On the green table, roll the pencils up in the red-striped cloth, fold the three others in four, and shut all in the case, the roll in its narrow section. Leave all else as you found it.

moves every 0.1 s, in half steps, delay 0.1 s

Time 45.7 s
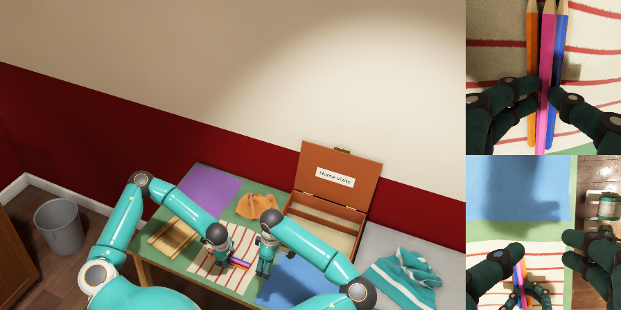C542 R527790445500600500457500410034t500474645i512525647m488525647e578739390 L493824475513595528540469586007t500513645i512489647m488488647e423746493

Lt500503500i500497500m500497500
Lt500504500i500496500m500496500
Li500496500
Lm500497500
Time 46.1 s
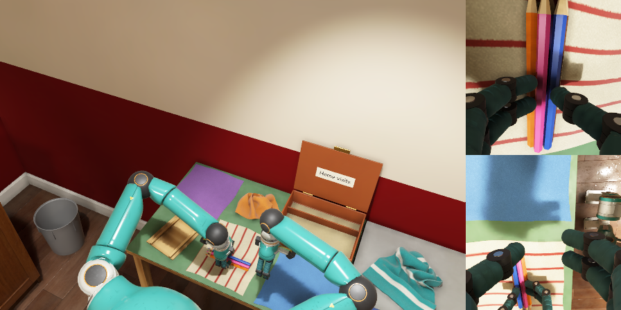C542 R527790445500600500457500410034t500474645i512525647m488525647e578739390 L493824475513595528540469586014t500517646i512485647m488485647e423746493

Lt500501500
Lt500501500
hold
hold
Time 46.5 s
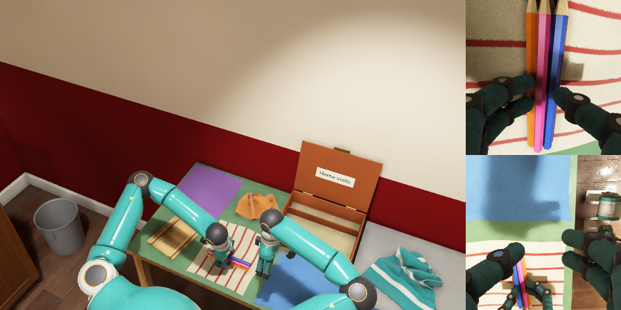C542 R527790445500600500457500410034t500474645i512525647m488525647e578739390 L493824475513595528540469586017t500518646i512484647m488483647e423746493

hold
hold
hold
R491510502t500502500i500498500m500498500 L499488498t500506500i500494500m500494500
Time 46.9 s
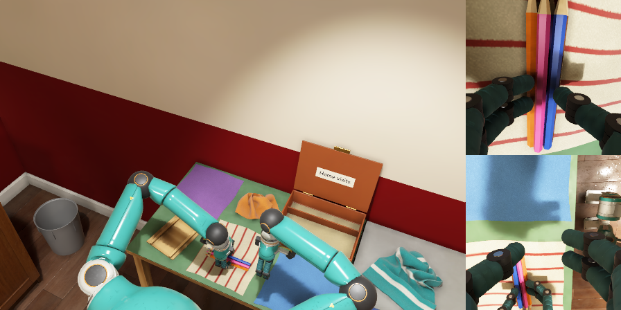C542 R527790445500600500457500410034t500474645i512525647m488525647e578739390 L493824475513595528540469586017t500518646i512483647m488483647e423746493

R480520506t500506499i500495499m500495499 L497476495
R470528507t500502500i500498500m500498500 L489470493498500501500
R461534509 L478470491493500503500i500497500
R456538512 L467478492488500505500
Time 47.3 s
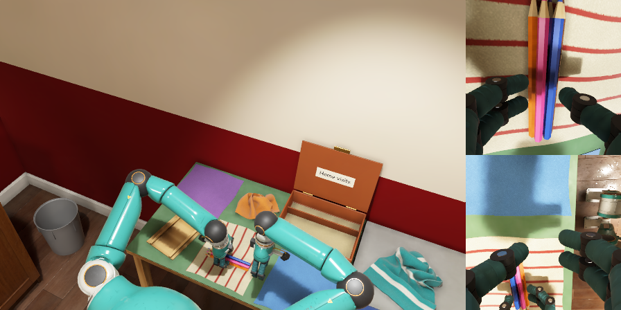C542 R521796446500600500457500410028t500477645i512522646m488522646e576740396 L491818473512596526540472587028t500524646i512478647m488478647e420743493

R453538516 L463488493484500508500
R451538515e481502547 L459492492481502510500
R454536514 L457494492481502510500
R454536514 L457496492481502510500
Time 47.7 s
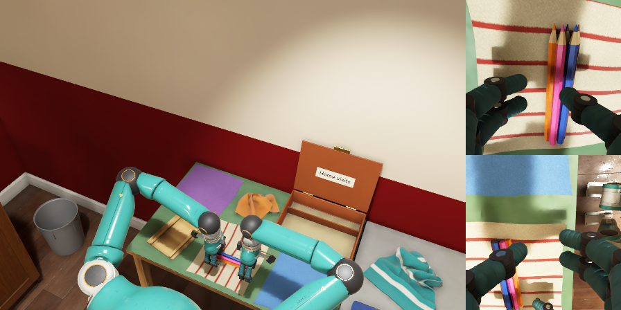C542 R511804449501600500457501410029t500476645i512523647m488523647e572741407 L482816471506599513542486590029t500524646i512477647m488477647e411743495

R454538514 L457498492481502510500
R460542513 L461506491484500508500
R467548509 L465516490488500505500
R476550505e490518526 L476524490493500503500
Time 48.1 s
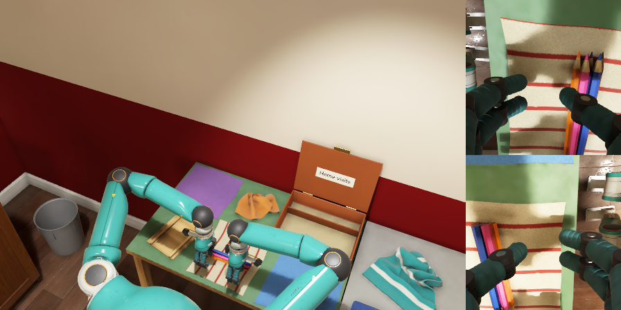C542 R502813452501600500457501410029t500476645i512523647m488523647e567745417 L473817469501600501543499590029t500524646i512477647m488477647e404745496

R485546501e493520519 L486530490
R494536501e497518512 L491526494
R498524501500500502500e499512506 L495518497
R498512500 L499510498
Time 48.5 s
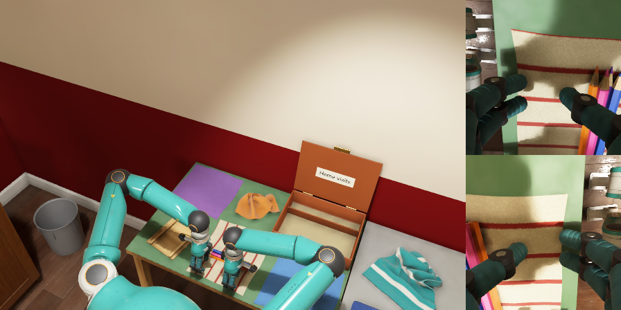C542 R500822452500600500457500410029t500476645i512523647m488523647e565749420 L471822467500600500543500590029t500524646i512477647m488477647e403748497

hold
hold
hold
R501504502 L500506500
R503508505 L500512500e504498499
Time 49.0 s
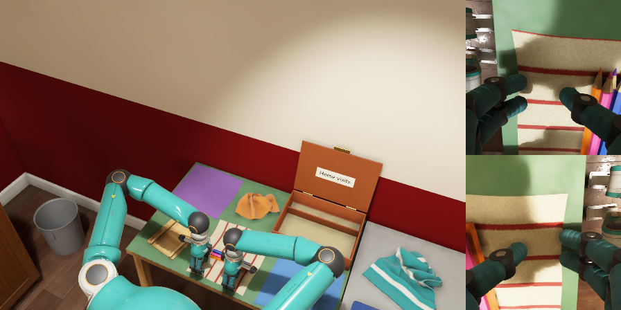C542 R500822452500600500457500410029t500476645i512523647m488523647e565749420 L471823467500600500543500590029t500524646i512477647m488477647e404749497

R503512507 L500518500
R503514507 L500518500
R503512505 L498518500
R503508505 L500510500
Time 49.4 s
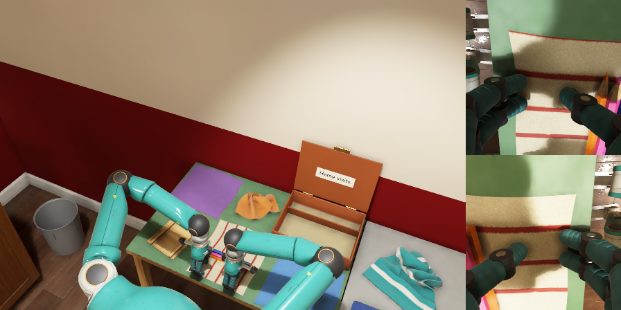C542 R500825454500600500457500410029t500476645i512523647m488523647e565751421 L471827467500600500543500590029t500524646i512477647m488477647e404750498

L500504500
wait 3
Lm500499500
L502504500
R500502500
L500504500
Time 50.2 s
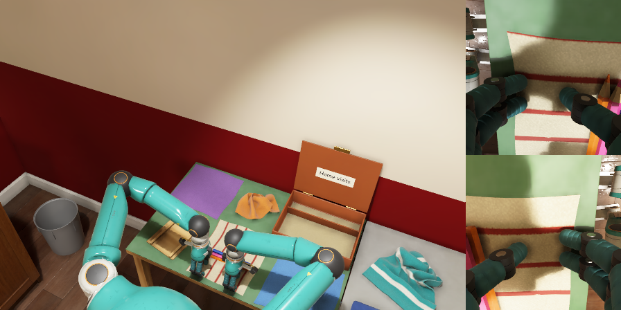C542 R500826454500600500457500410029t500476645i512522647m488522647e565751421 L471827467500600500543500590029t500524646i512477646m488477646e404750498

hold
hold
hold
R500502500i500501500m500501500
L500506500t500501500i500499501m500499501
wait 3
Rt500501500i500499500m500499500 Lt500498500i500501501m500501501
Rt500505500i500496500m500496500 Lt500495500i500504500m500504500
L500504502t500495500i500505500m500505500
